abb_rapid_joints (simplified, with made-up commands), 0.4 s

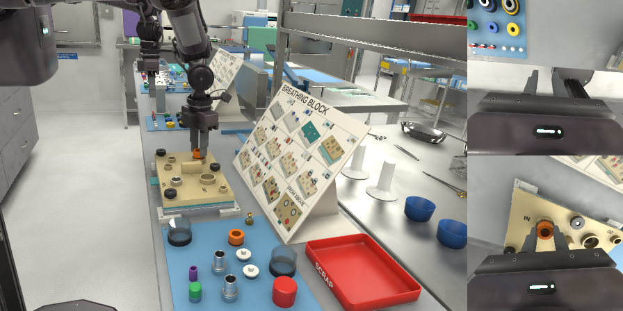R joints 97 -4 -123 78 -58 14 -32, 471 48 938, 0 0 -100, 44 -90 0, 30. L joints 121 85 -128 118 -82 -1 -58, 368 389 1021, 0 0 -100, 0 -100 0, 27. Torso joints 834. Base. Camera 297 -837 1321, 27 87 -40, 96 -28 6
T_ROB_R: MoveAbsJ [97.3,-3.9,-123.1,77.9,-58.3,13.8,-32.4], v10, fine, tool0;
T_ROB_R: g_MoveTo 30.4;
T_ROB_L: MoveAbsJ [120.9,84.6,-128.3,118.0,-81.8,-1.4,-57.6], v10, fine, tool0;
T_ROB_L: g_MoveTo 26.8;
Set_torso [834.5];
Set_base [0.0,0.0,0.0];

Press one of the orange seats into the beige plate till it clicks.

T_ROB_R: MoveAbsJ [91.4,-1.0,-114.7,75.7,-66.1,7.3,7.9], v100, fine, tool0;
T_ROB_R: g_MoveTo 0.0;
T_ROB_L: MoveAbsJ [121.1,84.6,-128.2,118.0,-82.0,-1.3,-57.5], v10, fine, tool0;
Set_torso [833.2];
Set_base [0.1,-0.1,0.0];
